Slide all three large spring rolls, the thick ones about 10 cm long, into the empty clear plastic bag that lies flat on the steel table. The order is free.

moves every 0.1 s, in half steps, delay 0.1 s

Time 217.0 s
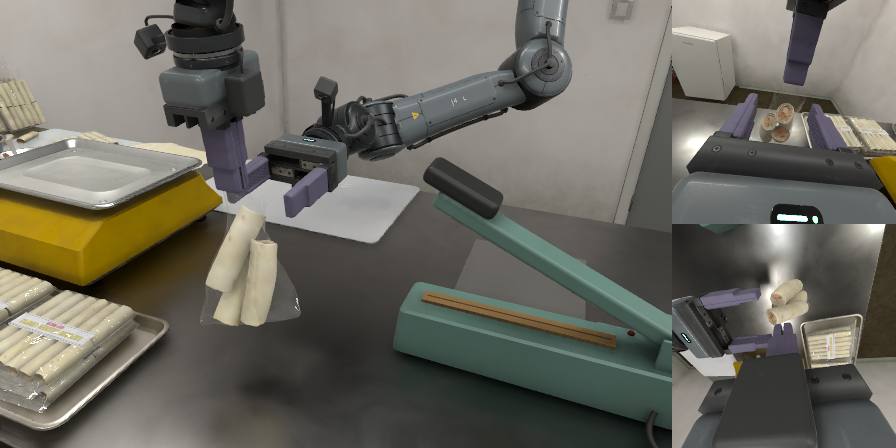C525 R469553376506599512457514411002e435458429 L475559382453513413412500547071e578538465

L500500500500500500460
L500500500500500500460
hold
L500500500500500500460
L500500500500500500460
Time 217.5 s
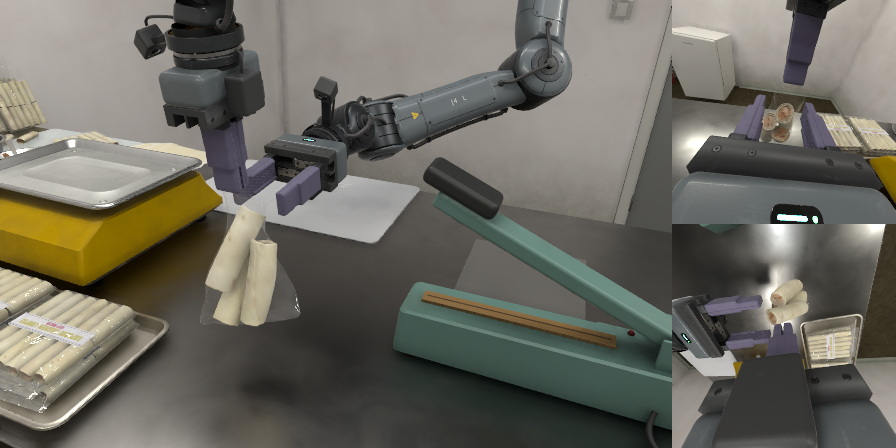C525 R469553376506599512457514411002e435458429 L475559382453513413412500547044e578538465

L500500500500500500463
hold
hold
hold
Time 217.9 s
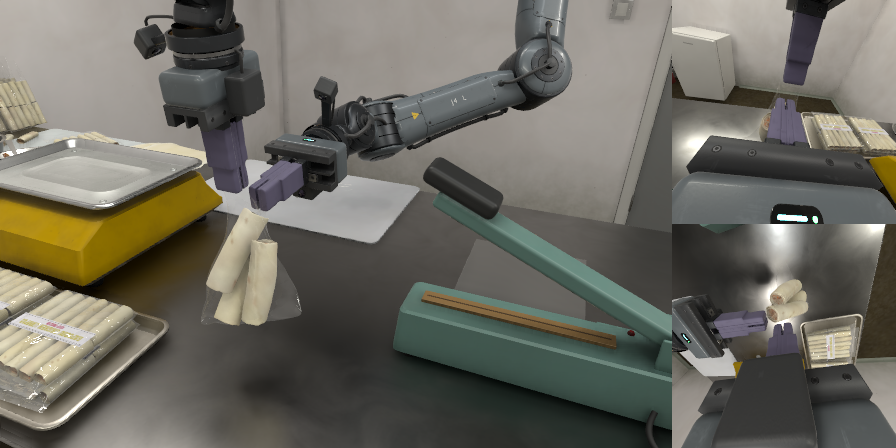C525 R469553376506599512457514411002e435458429 L475559382453513413412500547002e578538465

hold
hold
L500490500
L500482500498500500500
L500480500
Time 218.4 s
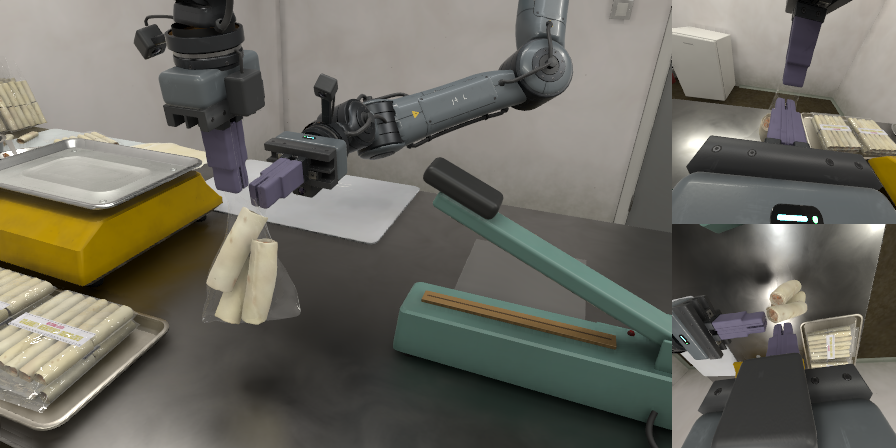C525 R469553376506599512457514411002e435458429 L475558382453513413412500547002e578538465

L500480502498500502500
L500478502
L500480500498500502500
L500480500
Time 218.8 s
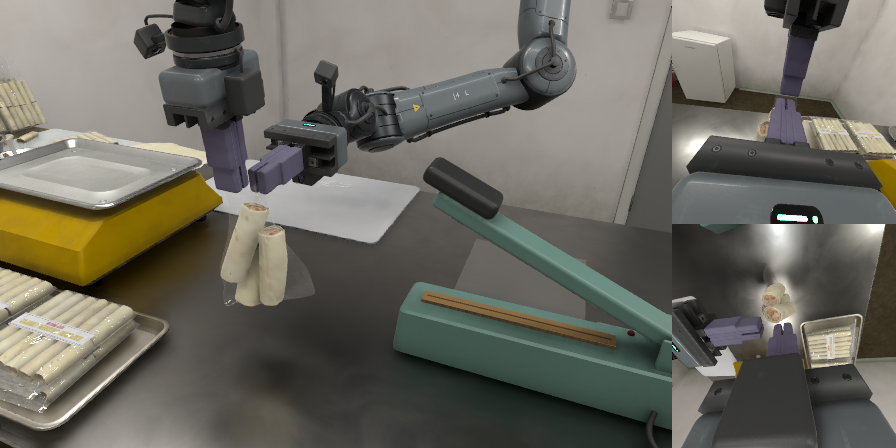C525 R469553376506599512457514411002e435458429 L475554382453511412412500547002e579538464

L500480502
L500478502498500502500
L500478500
L500480500
